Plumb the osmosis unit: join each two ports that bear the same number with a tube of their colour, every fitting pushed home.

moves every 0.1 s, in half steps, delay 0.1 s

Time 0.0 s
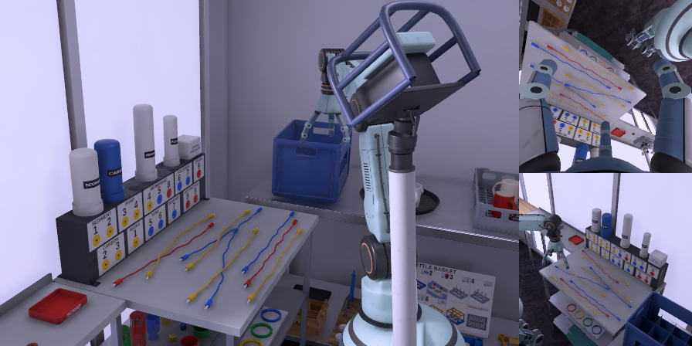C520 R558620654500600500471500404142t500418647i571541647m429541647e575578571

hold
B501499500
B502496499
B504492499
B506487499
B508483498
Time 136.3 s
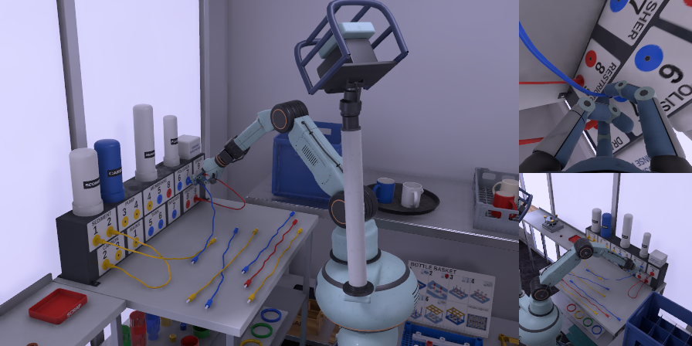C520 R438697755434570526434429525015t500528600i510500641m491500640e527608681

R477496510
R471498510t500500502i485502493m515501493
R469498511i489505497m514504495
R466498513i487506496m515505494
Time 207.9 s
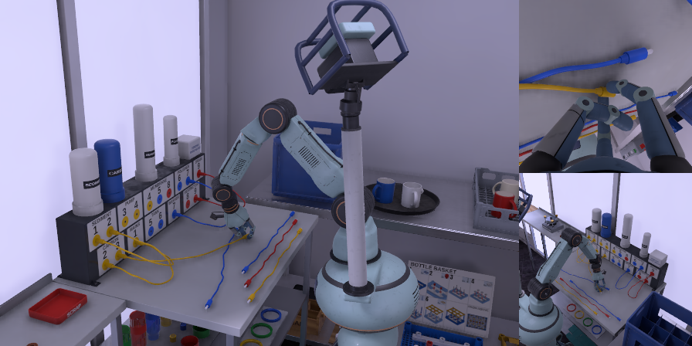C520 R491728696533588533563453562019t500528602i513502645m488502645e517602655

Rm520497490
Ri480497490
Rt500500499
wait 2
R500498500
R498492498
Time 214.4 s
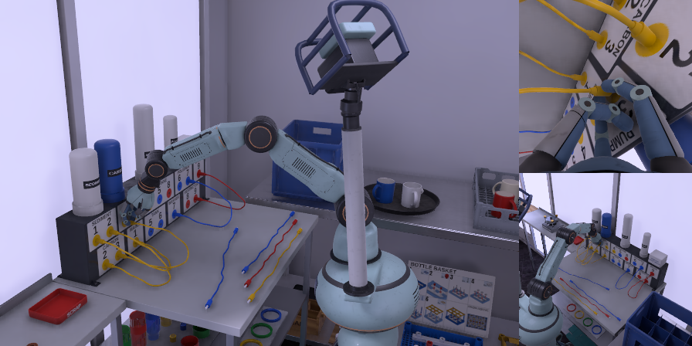C520 R393695652455587518419452532019t500528602i512495643m488496644e503612636

Ri510506499m490506499
Rt500500501i511508500m489508500
Rt500500499i507507502m493507502
Rt500499497i504506503m497505502
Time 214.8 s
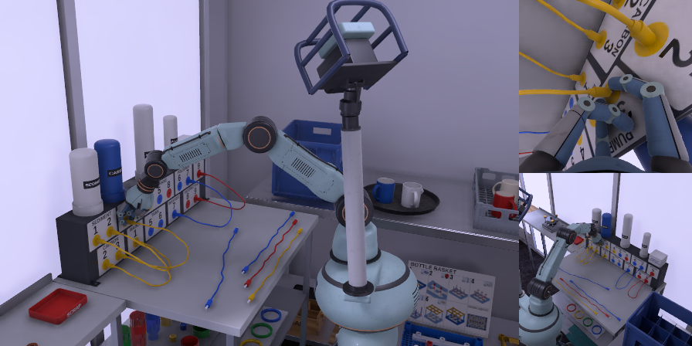C520 R392696652455587518419451532032t500528601i522501642m478503642e503613636

Rt500500501i503509505m499504503
Ri502511505m501505503
Ri501513505m502505503
Ri500513504m503505503
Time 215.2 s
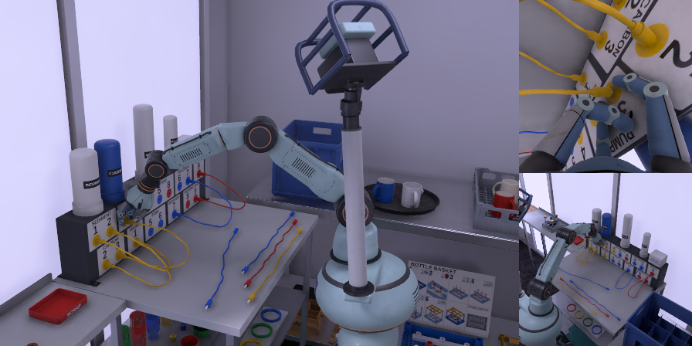C520 R393696652455587518419451532038t500528601i526505645m474507645e503612636

Ri498512502m504504501
Ri496511499m505502498
R496500503500502502500i497511497m503501497
R504502501503502510500i499511498m499501497
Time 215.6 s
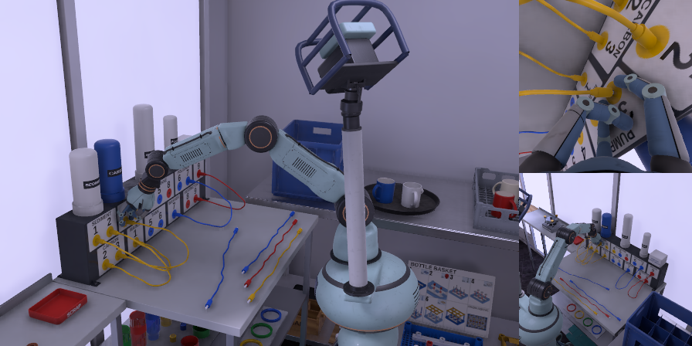C520 R393696651455587518419451532036t500528603i525507647m477509647e503612636

R514504498507500519500i500510497m495499497
R523506494510500525500i501505498m496498499
R527508492510500525500i501496499m498499501
R525508490508498523500i500494502m502502503
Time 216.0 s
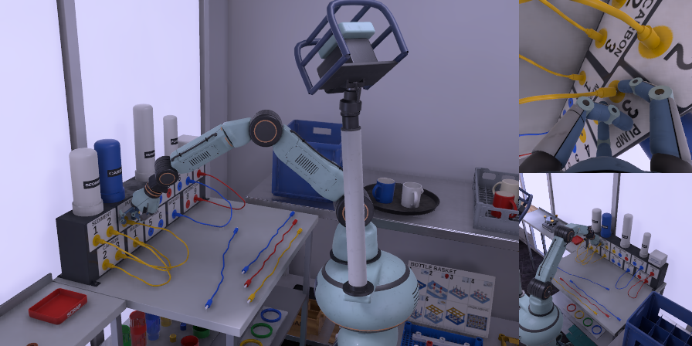C520 R396696651444580523425440529039t500528603i523516643m475508643e508606635

R521506491505498519500i498496503m503503503
R511502494i497500503m503503502
Rm502502501
R500500500
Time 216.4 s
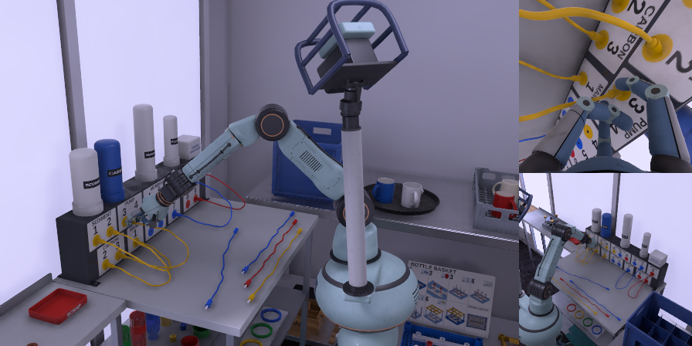C520 R400697649434571525434429525037t500528603i523511646m477511646e512602634

Rm501501500
hold
Ri492496500m509496500
Ri486492495m514492495
Ri484491492m516491492
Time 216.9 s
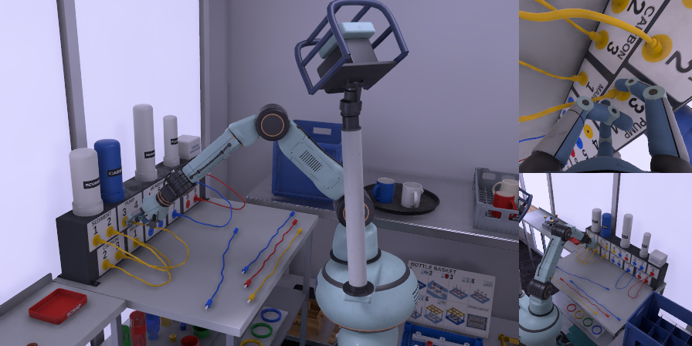C520 R400697649434571525434430525034t500528603i521512646m479512647e512602634

Ri484491491m516491491
Ri485492490m515492490
R500500500i485494490m515493490
Ri484495490m515495490
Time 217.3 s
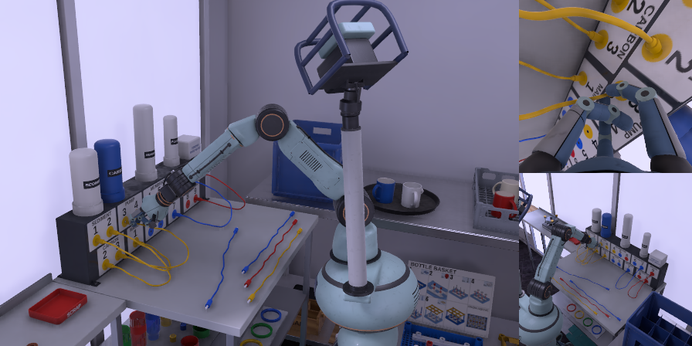C520 R400697649434571525434429525016t500528603i509503642m490504642e512602634

Rt500500498
Rt500500497i485497490
hold
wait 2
R496498501
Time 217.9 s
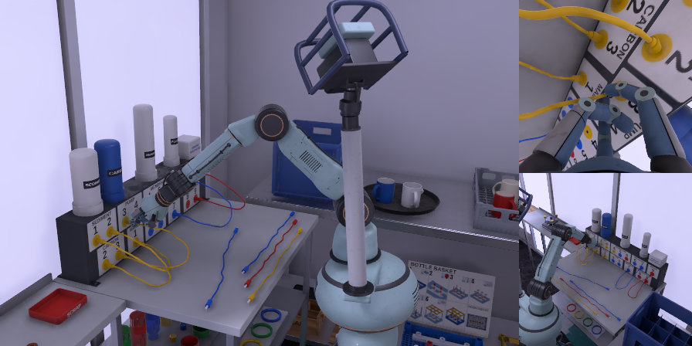C520 R399697649434571525434429525015t500528600i509502641m491503641e512602634

R490496503
R483494507
R477496510
R473498510t500500503
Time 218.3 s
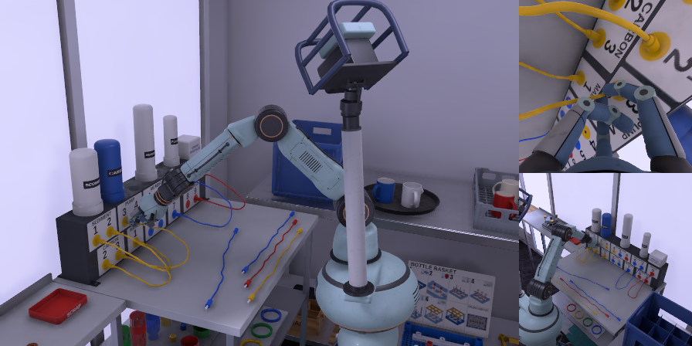C520 R398697650434571525434430525015t500528600i509498639m491498639e511603634

R467498511t500500501i486505495m514504495
R463500512t500500499i487505496m515505495
R462500514i488507497m512506497
R466502513t500500499
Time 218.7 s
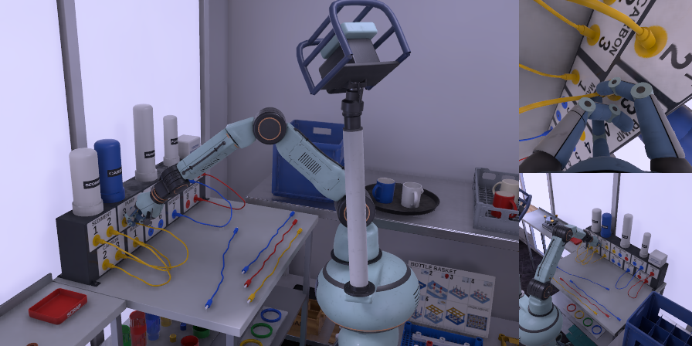C520 R395696651435571525433430525022t500528601i509488634m491489635e509605635

Rt500500501
hold
hold
R492504503
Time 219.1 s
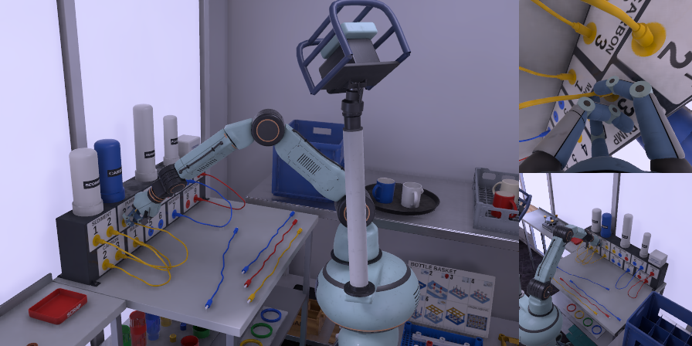C520 R393696652435571525433430525025t500528601i510486632m491486633e508607635

R504506499
R512506496
R517504495
R512502496t500500499i487504496m512503496
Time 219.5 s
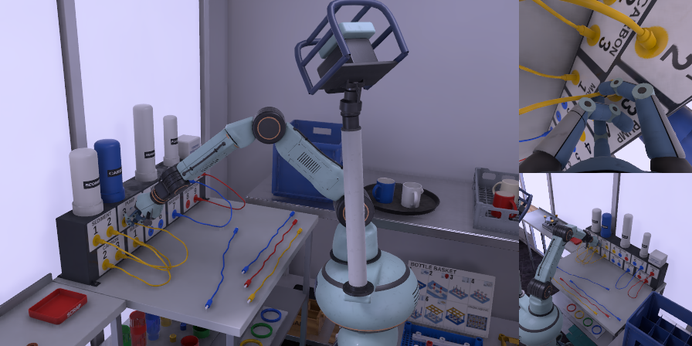C520 R395696651434571525434430525017t500528601i510494637m491494637e509605635

R506502499i487501494
Ri488500494m511500494
Rt500500501i488501495m511501495
Ri508505502m493504502
Rt500500502i507504499m492504499
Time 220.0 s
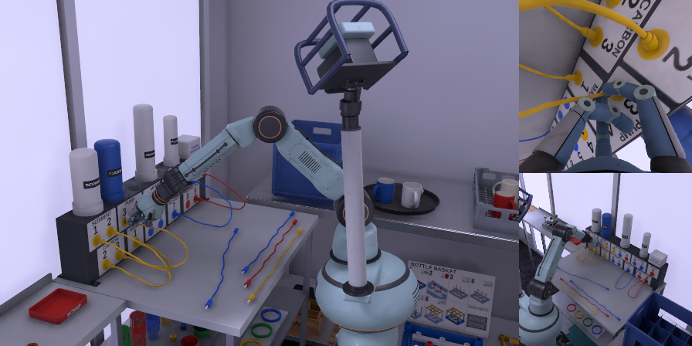C520 R397697650434571525434429525015t500528600i510498639m492498639e510604634

Ri508503499m492503499
Ri510506501m490506501
Rt500500501i505507506m495507506
Rt500500498i497505504m501505504
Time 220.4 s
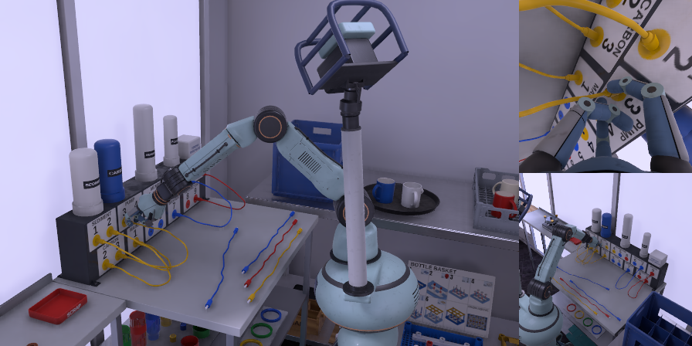C520 R397697650434571525434429525026t500528602i518502639m484502639e510604634

Rm504503503
Ri496502503m503502503
hold
hold
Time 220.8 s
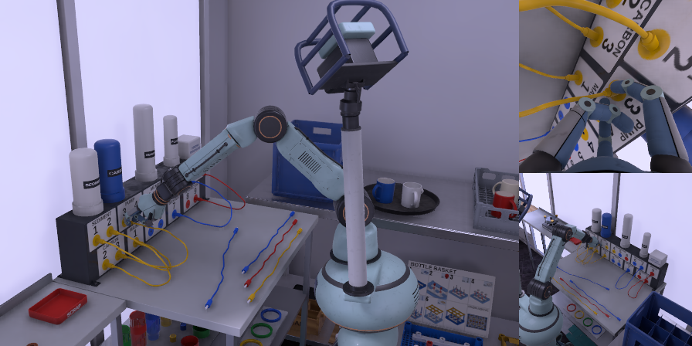C520 R397697650434571525434429525027t500528600i517508644m484508644e510604634

Rt500500501
Rt500500502
Rt500500502
R502494500
R516472498500502500500t500500501
R536452500500508498500
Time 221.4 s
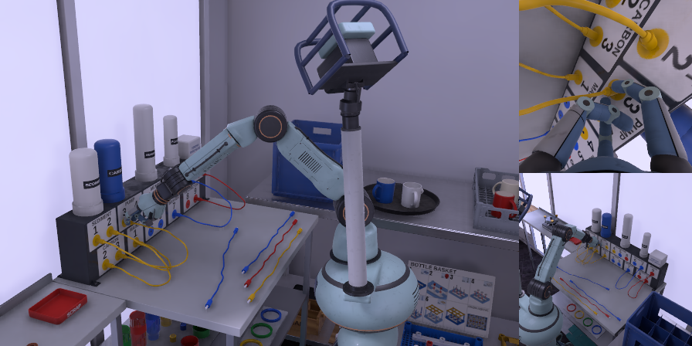C520 R397695650434571525434430526028t500528602i517509646m484509646e511603634

R564458524499526496500
R588476549497542492500
R595504564495548491500
R596526570493550491500
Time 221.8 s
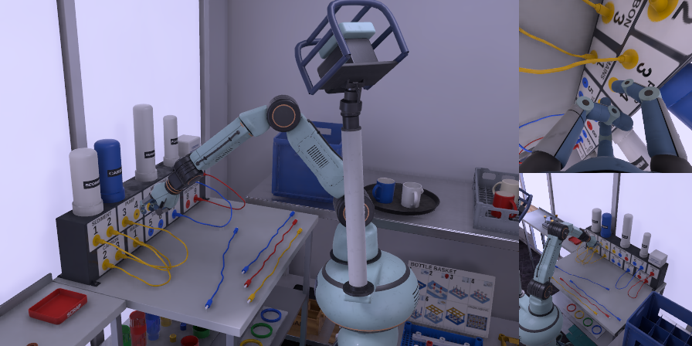C520 R413688657443574537439432541028t500528603i517509646m484509646e520595634

R593540569493550491500
R593544569493550491500
R593544569493550491500
R593544569491550493500
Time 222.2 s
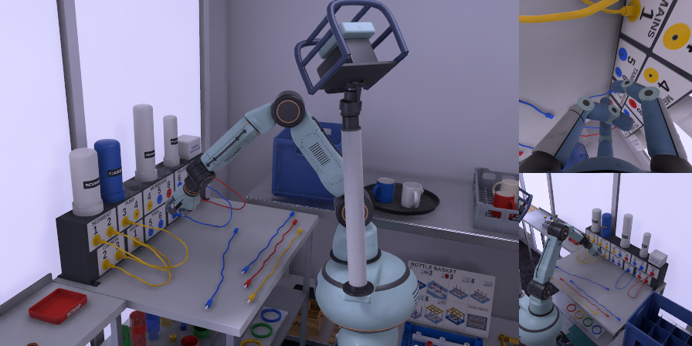C520 R434697672464579550455439565028t500528603i517509646m484509646e524592637

R594546571491550493500
R594546571491550493500
R593544569491550495500
R593544569490550498500
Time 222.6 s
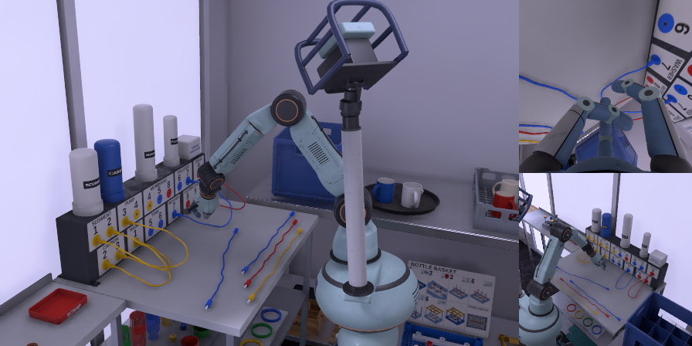C520 R456707687487584553480445581028t500528603i517509646m484509646e524592642

R589542567490546500500
R582538562492542499500
R571532552494534499500
R552524538496524499500
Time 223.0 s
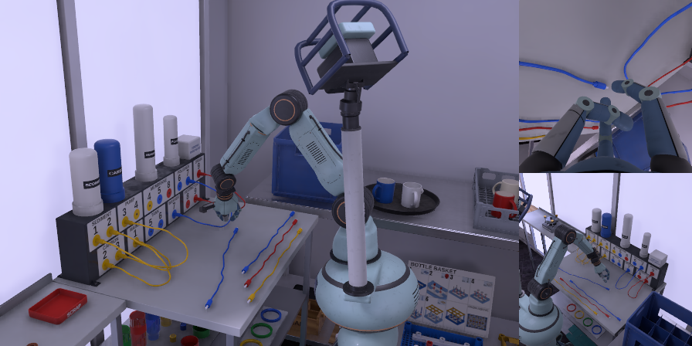C520 R475715701504588548509452587028t500528603i517509646m484509646e525594650

R530514522498514498500
hold
R500500500500500500500
hold
hold
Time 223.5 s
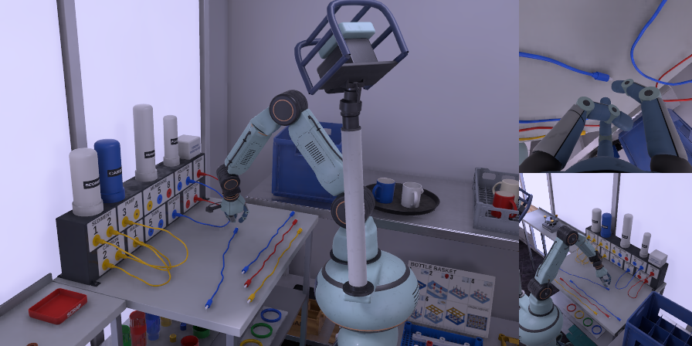C520 R481718705509588546516453587028t500528603i517509646m484509646e525595653

R498516502
R499532504500502500500
R499538504
R498536502500502500500
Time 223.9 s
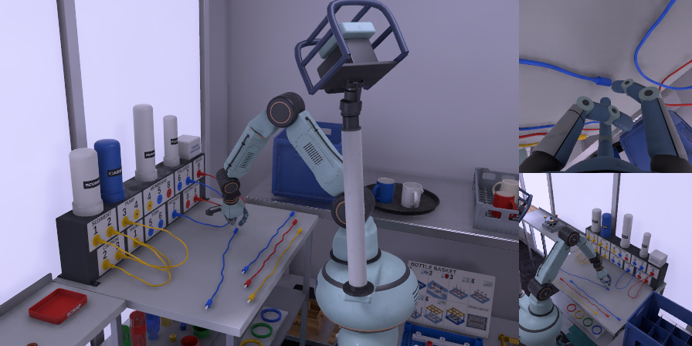C520 R481723706509588546517453587028t500528603i517509646m484509646e523596654

R498530500
R498520500
R500510500
hold
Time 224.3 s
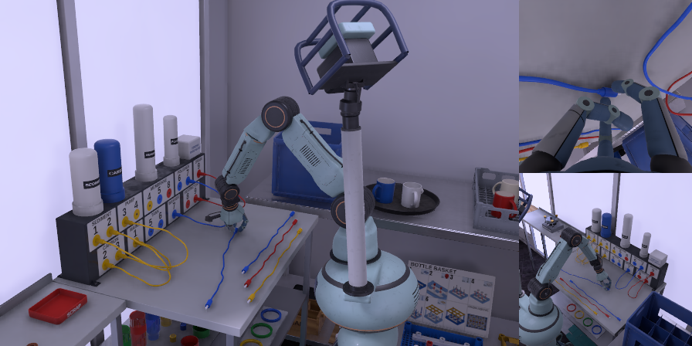C520 R481728706510588546518453587028t500528603i517509646m484509646e519600656

hold
R500500500
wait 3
R500502500
hold
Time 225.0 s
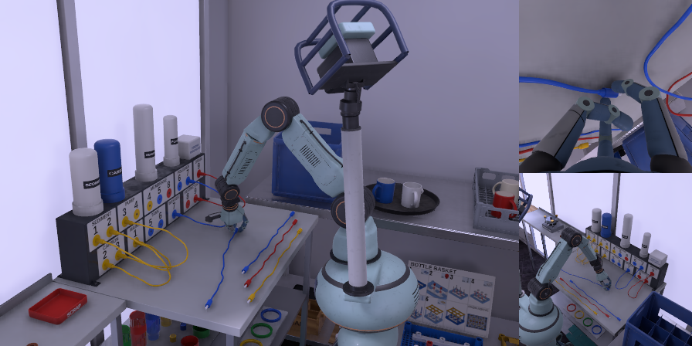C520 R481728706509588546518453587028t500528603i517509646m484509646e519601656

hold
hold
Ri491495500m509495500
Ri483491493m516491493
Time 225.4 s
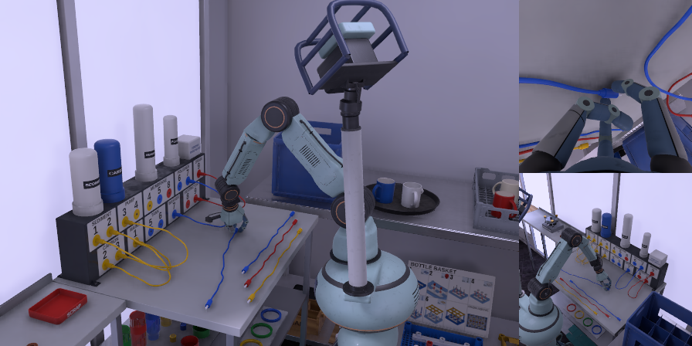C520 R481729706509588546518453587028t500528603i517509646m484509646e518601656

Ri483491492m517490492
Ri480489487m520489487
Ri480492488m520492488
Ri480494489m520494489
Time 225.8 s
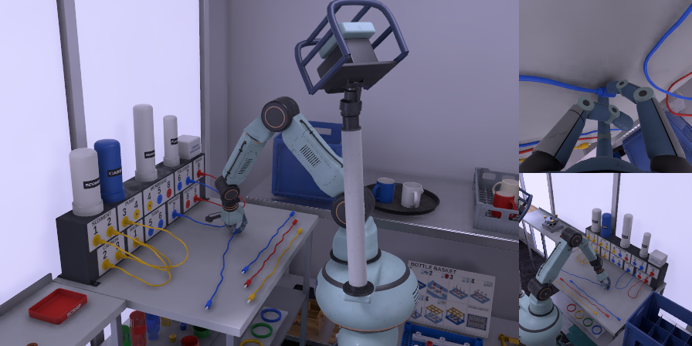C520 R481728706509588546518453587019t500528603i512502645m488502645e519601656

Ri480497490m519497490
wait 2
R500498500
R500490498
R496474499500498502500
R488458498501492504500
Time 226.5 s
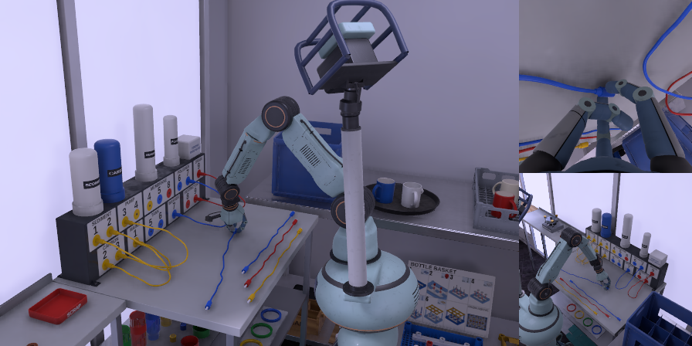C520 R481727706509588546518453587019t500528603i512502645m488501645e519600656

R473444494501476508500
R456438493500458514500
R442440491492448513500
R432444490487442508500
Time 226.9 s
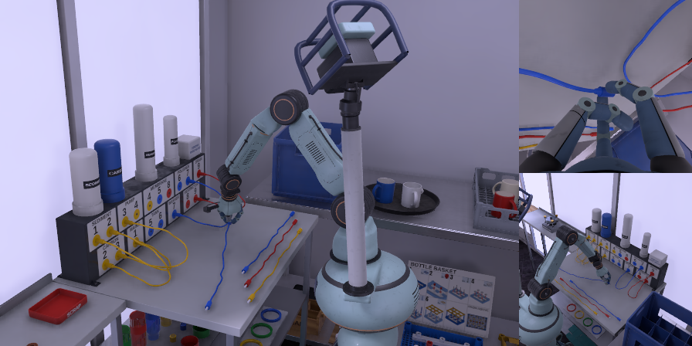C520 R474716705495588547505453588019t500528603i512502645m488501645e527593652

R432454490485448508500
R438462491485454510500
R444464492484458515500
R446464494484460517500
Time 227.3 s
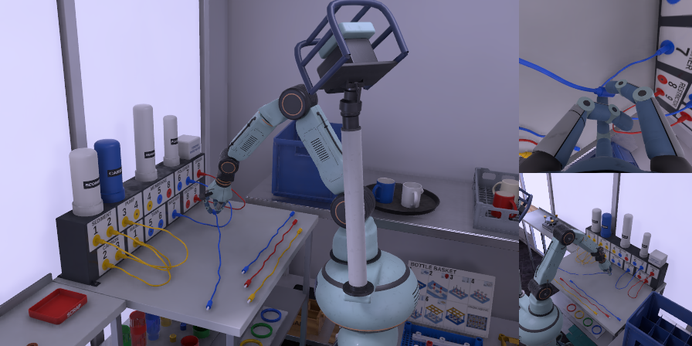C520 R459706702473591531473462588019t500528603i512502645m488501645e532589652

R445466494487458518500
R444468492489458522500
R444468492492458528500
R438468493490454528500
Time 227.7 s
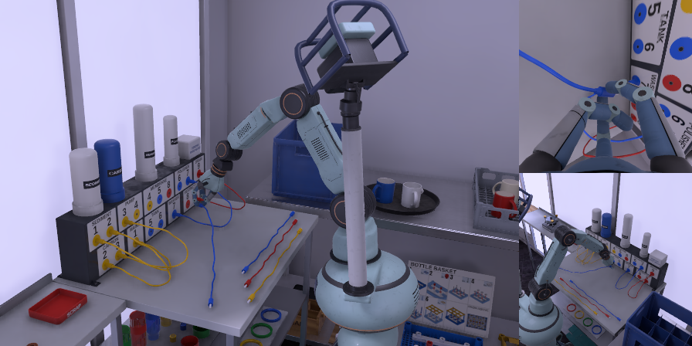C520 R446698701454588512452464580019t500528603i512502645m488501645e534590656

R426466495486446526500
R419474500485446523500
R423494510486456514500
R439512511489470506500
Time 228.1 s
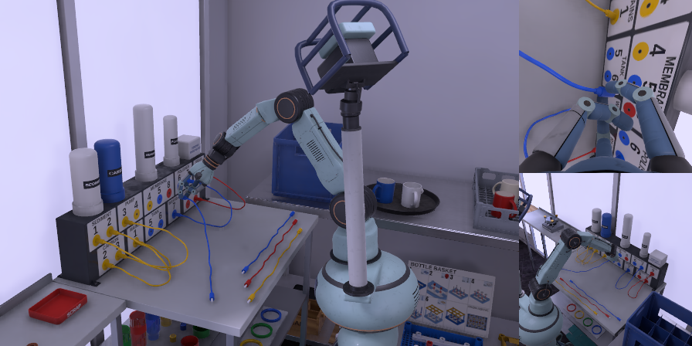C520 R431690700439578485433459562019t500528602i512502645m488501645e528596664

R457520513
R475516508
R490508502
hold
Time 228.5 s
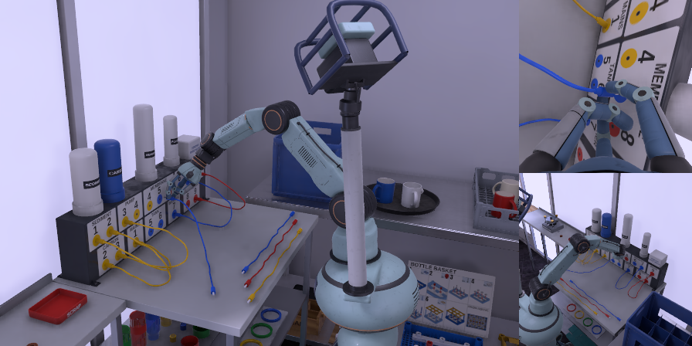C520 R420693702440575473426460555019t500528603i512502645m488501645e520607671

hold
hold
hold
R496504503
R491506505
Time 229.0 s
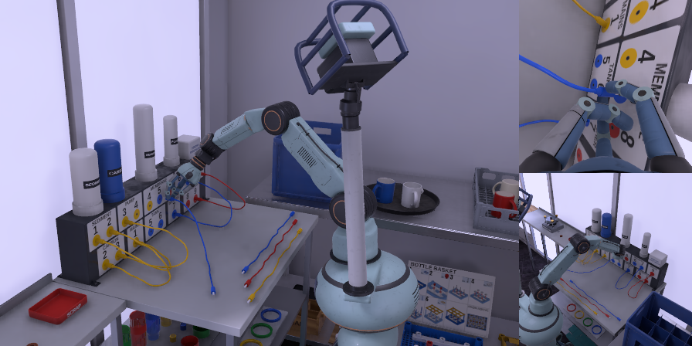C520 R420693702439575473426460555019t500528602i512502645m488501645e519607671

R489506506
R489506506
R490508503
R490508503
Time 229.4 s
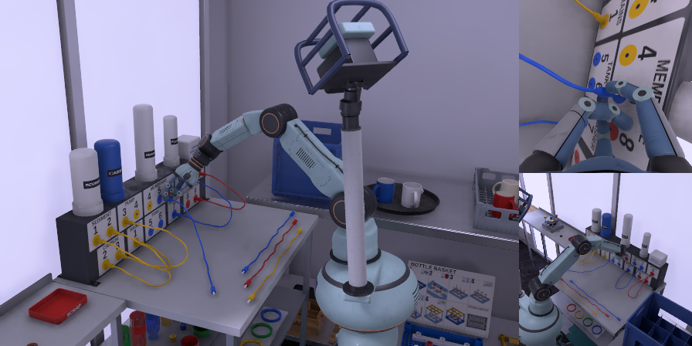C520 R418695703440575473426460555019t500528603i512502645m488501645e518610672

R491506505
R491504505
R492502503
R494500501
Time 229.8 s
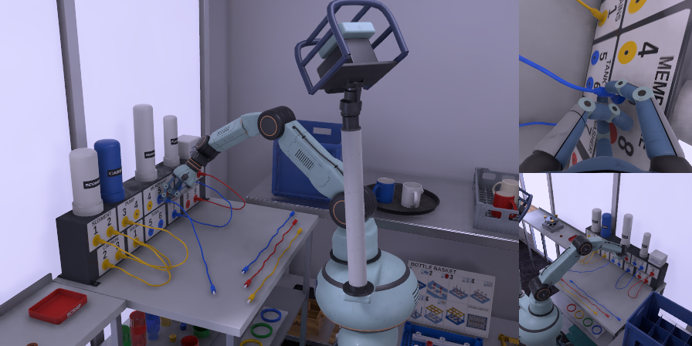C520 R416696704440575473426460555019t500528603i512501645m488501645e516612673

hold
hold
hold
hold
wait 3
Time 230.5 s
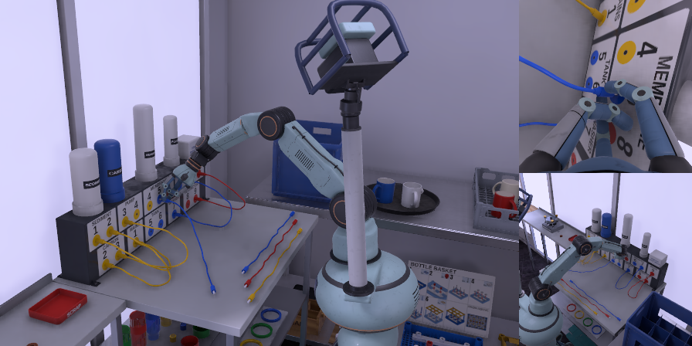C520 R415696704440575473426460555019t500528603i512500645m487500645e516612673

R488500504506500499500
R483498505514500496500
R482498501523500490500
R486500498533500489500
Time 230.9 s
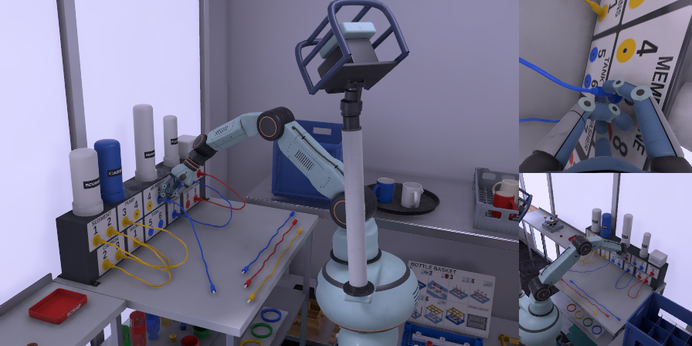C520 R414696705442578478425459552019t500528602i512497643m487497644e515612672

R490500498537500488500
R491500497534500487500
R493500497521500493500
hold
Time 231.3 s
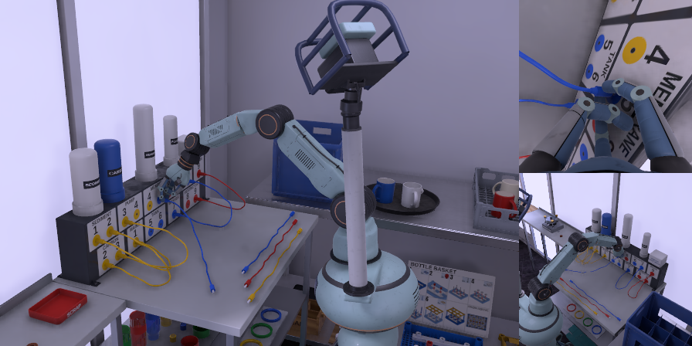C520 R413696705449586498421454541019t500528603i511497643m487497644e514609666

R494500501502502500500
hold
hold
hold
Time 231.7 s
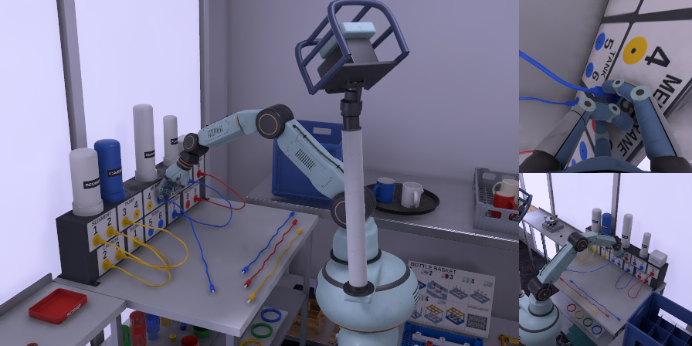C520 R413695704449586499421454541019t500528603i511497643m487497644e514609665

Ri510506499m490506499
hold
Ri510506499m490506499
Ri511508500m489508500
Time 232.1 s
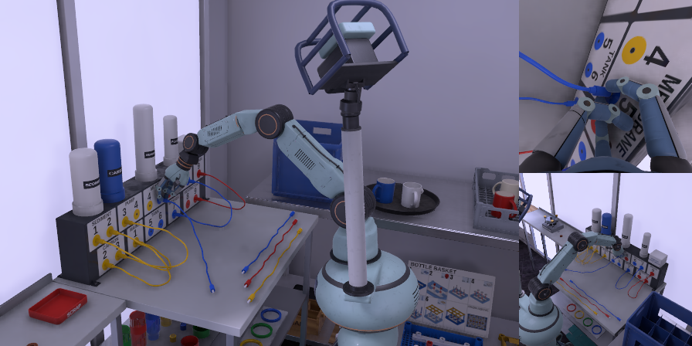C520 R412696705449586499421454541027t500528602i518501642m481501642e514609665

Rt500499500i507506501m493506501
Rt500499497i504504502m496504502
Ri503504503m498503502
Rt500500498i503506504m499504503
Rt500500501i503507505m500504504
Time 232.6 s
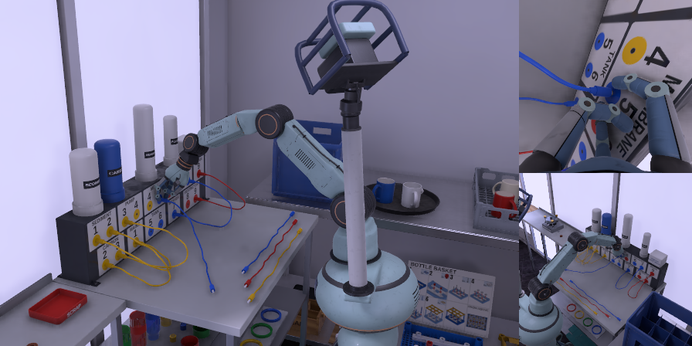C520 R413696705449586499421454541037t500527599i525505643m474506644e514609665

Ri502507504m501505503
Rt500501502i501507503m502504502
Rt500501502i498506500m503503499
R496502501500500502500t500500501i498500497m501499497
R504506497503502510500t500500501i500501497m499500497
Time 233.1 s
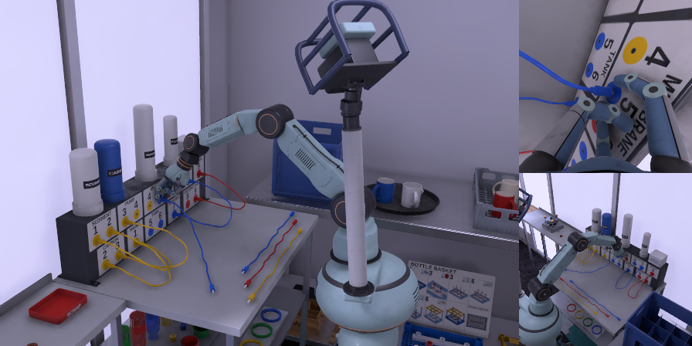C520 R413695704449586499421454541039t500528601i526507647m474507646e514609665

R515508492507504519500i501501497m497500497
R524510488510504525500i499501498m500501499
R527508490510506527500i497503501m503503502
R523508492508506523500i497503503m504504503
